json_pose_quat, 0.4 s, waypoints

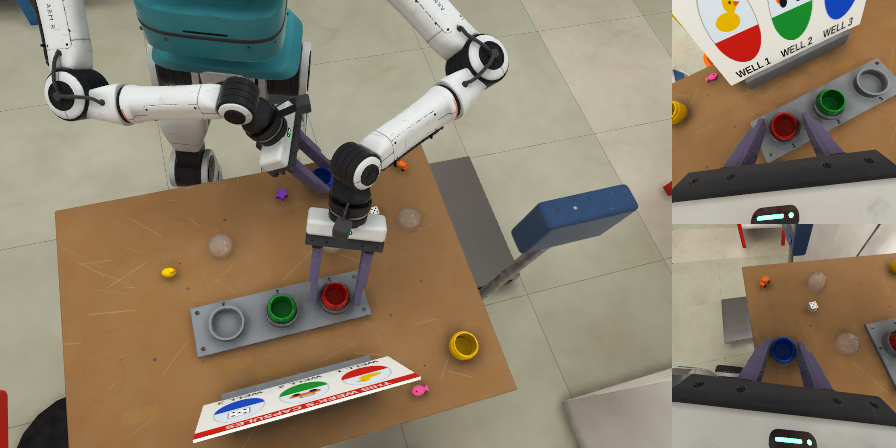R 319 240 34, 2 59 -81, 100 -3 0, 47. L 567 278 40, 55 -2 -83, -3 -100 0, 68. Base. Camera 835 212 925, -42 6 -91, -5 99 9
{"right": {"position": [0.319, 0.240, 0.034], "rotation": [0.215, -0.683, -0.662, -0.223], "gripper": 0.047}, "left": {"position": [0.567, 0.278, 0.040], "rotation": [0.005, 0.958, -0.013, 0.287], "gripper": 0.068}, "base": [0.000, 0.000, 0.000]}

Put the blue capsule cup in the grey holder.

{"right": {"position": [0.344, 0.228, 0.073], "rotation": [0.210, -0.697, -0.646, -0.228], "gripper": 0.044}, "left": {"position": [0.544, 0.288, 0.072], "rotation": [0.009, 0.957, -0.026, 0.287]}}
